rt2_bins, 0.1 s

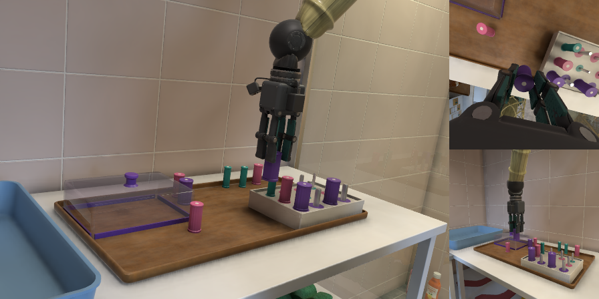R 614 -111 189, 1 1 -100, -12 -99 -1, 33. Camera 96 612 372, 66 -72 -21, -72 -69 11

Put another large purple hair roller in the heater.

0 124 109 128 128 128 128 199
